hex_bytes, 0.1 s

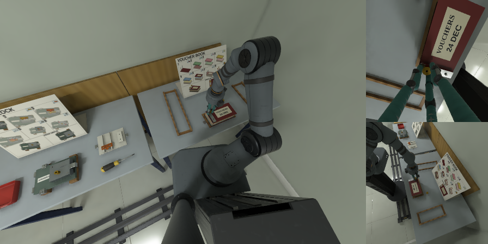R 189 725 474, 1 100 0, 99 -1 -11, 24. Base. Camera 808, 0 88 47, 100 0 0

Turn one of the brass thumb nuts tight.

8018048008037FBA9ADED800800800
